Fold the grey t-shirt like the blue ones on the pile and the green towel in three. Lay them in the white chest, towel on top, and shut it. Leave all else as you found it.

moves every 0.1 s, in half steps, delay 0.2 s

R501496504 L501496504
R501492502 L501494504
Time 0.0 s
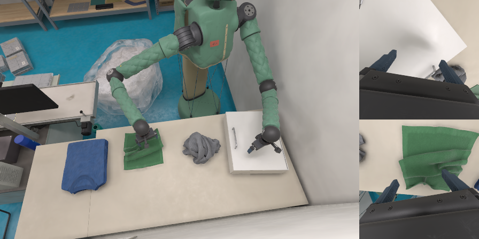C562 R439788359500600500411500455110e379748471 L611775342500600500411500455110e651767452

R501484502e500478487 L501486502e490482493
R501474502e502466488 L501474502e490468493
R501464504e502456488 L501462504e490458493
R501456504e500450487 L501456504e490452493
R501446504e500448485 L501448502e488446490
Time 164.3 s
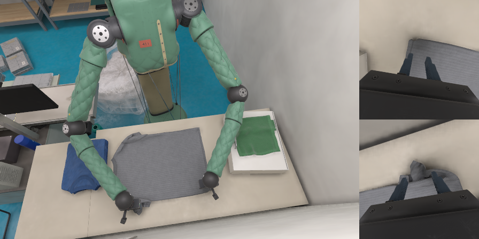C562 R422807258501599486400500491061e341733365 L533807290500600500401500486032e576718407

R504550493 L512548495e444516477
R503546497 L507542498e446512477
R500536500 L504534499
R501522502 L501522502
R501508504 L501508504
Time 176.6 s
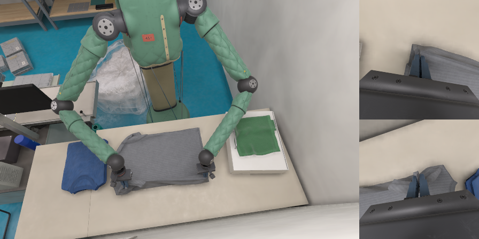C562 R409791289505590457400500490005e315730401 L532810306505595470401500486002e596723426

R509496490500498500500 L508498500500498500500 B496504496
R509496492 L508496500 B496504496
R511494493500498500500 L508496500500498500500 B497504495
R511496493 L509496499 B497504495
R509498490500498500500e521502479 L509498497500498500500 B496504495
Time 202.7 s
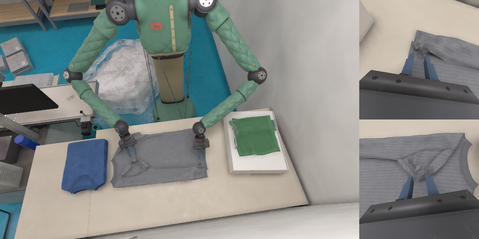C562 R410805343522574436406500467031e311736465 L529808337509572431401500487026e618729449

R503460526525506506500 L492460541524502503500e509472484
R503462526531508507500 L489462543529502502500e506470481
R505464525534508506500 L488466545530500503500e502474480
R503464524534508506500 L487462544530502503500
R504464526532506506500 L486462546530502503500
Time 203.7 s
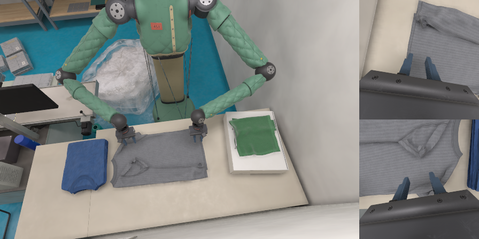C562 R410785357508597476402503479050e310725452 L522788360504595468401500489032e625717445

R505462525532508506500 L488460545528500504500
R503460526533508508500 L488460546530500503500
R504460526531506507500 L487462542529502502500
R506466521525506506500 L489468536525502501500
R504476516520506504500 L494476527518500501500
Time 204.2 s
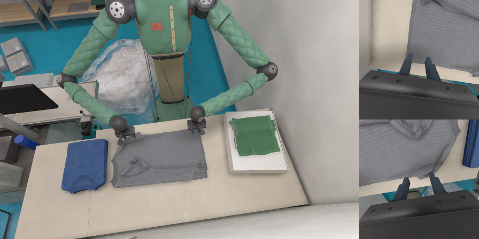C562 R411775363501600506401501487050e315724443 L518777372500600495401500490032e625712442

R501486509 L497484516510500501500
R503494505504500501500
hold
hold
R502504494498496499492 L503504490500508500500
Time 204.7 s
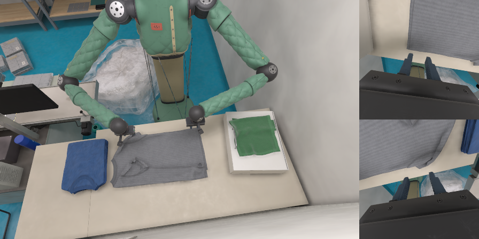C562 R411770366498598521400500491050e318724439 L516772377499600509400500491032e623711440

R502510486496490499500 L505512476498516501500
R503518476494484498500 L505518462498524501500
R504522472492480498500 L508520454498530501500
R505524470492480498500 L509520450498532501500e475492472
R505524470494480498500 L509522450496532501500
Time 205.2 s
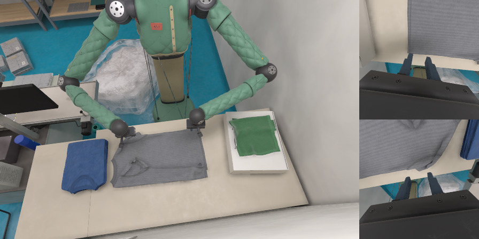C562 R412773363497598518401501484042e319724438 L517775372500600508400499502032e622711438

R506522468493478496500 L507522450496532501500
R505522470493478496500 L506522454498532501500
R505524470492480498500 L509520450498534501500
R505524470492480498500 L509520450495532503500
R505524470492480498500 L507522450495532503500
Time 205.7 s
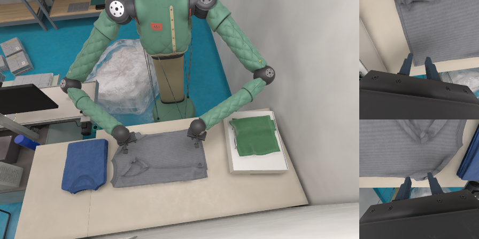C562 R413780354498599512407502464042e322725435 L518782358501600506405499532032e617710432

R507522471494480498500 L508522452496532501500
R507522471494480498500 L508520452496532501500
R506522468492480498500 L507522450498532501500e465498470
R505522470492480498500 L508522452498532501500e463498470
R505524470492478498500 L506520452496534501500e463502472
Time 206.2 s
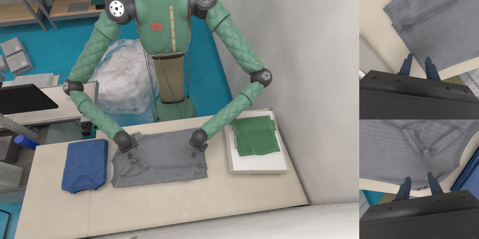C562 R414788345498600506415502447042e326726432 L520789343500600503420499560032e611710427

R506526475492480498500 L507524458496532501500e461506476
R505528476494480498500 L508530461498532501500
R506528481496482499500 L506534468498532501500
R505534485498482499500 L506540473498532501500
R504536489500482500500 L506540479498532499500
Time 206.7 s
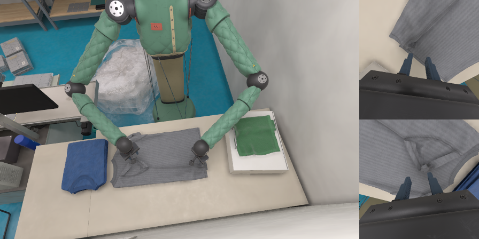C562 R415796336500600500428500431042e330728430 L522796330500600501443499582032e605709422

R504536489500482500500 L504542480500532500500
R503528490500486500500 L503534484500526500500
R502520494500490500500 L504524489498520499500
R502508499498494499500 L504510495498510499500
hold
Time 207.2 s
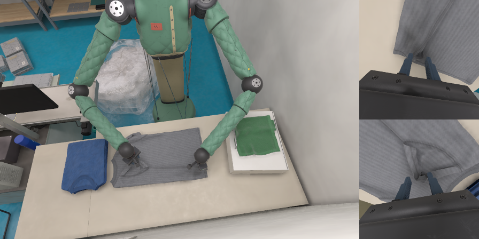C562 R416806332500600500440500420042e334730428 L523808324500600501469499595032e598713419

hold
hold
R498498499498508499482 L501498502500500500497
R497498495496518499500e511504491
R496498493494526498500 L502500501
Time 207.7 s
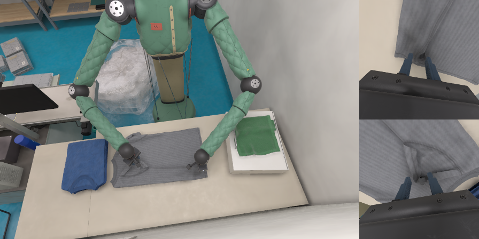C562 R416807332501600499442500419042e334730428 L523810323500600500473500596032e597713419

R495498490492530498500 L504500501
R492498491492532498500 L503500503
R493496489490534497500 L503500503
R495498490490534497500 L503500503
R494500492491534495500 L503500503
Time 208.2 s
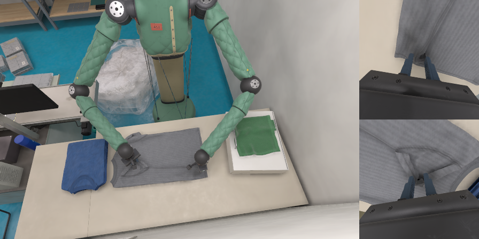C562 R414808329502600494424497435024e333732430 L524811323500600500473500596029e597714419

R493498489491534495500 L504500501
R493498489492534498500 L504500501
R493498489492534498500 L503500503
R493498489490532497500 L503500503
R492496491490532497500 L504500501
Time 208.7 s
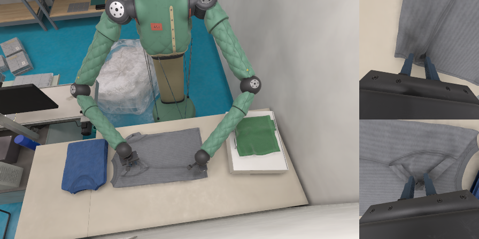C562 R412808326502599485407496463024e333735433 L524811322500600500473500596029e597714419

R492498491492534498500 L504500501
R493500489493534496500 L503502503
R495502490490534497500e520514496 L503504503
R496512493488532498500 L504508501
R497520491487532500500 L504514501
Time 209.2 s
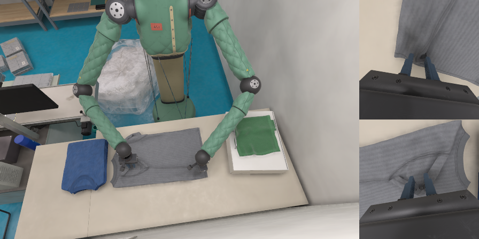C562 R409809322499598478400498495024e334739436 L525812322500600500473500596029e597714419

R497528491487532502500 L502522501e473510492
R499532489486530504500 L502524501
R500532492489524503500 L502520501
R500524494491518501500 L504516501
R501510498493510502500 L504506501
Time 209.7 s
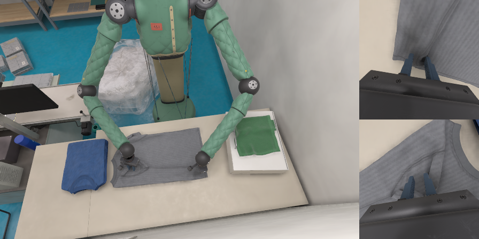C562 R408816319491594468403499525024e339745438 L525817322500600500473500596029e595716419

hold
hold
R501496502500500500500
R501498502 L501496502499500502490
L501498502499500502490
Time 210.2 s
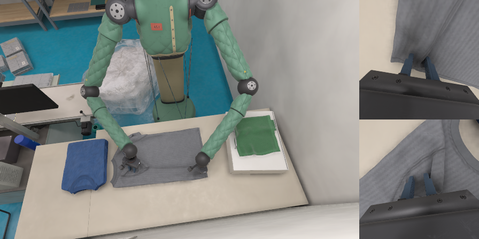C562 R408820318487593465406499534024e341747439 L525820322500600500473500596029e594717419

L501498502500500500490
L501496502500500500490
L501496502500500500490
L501498502500500500493
hold
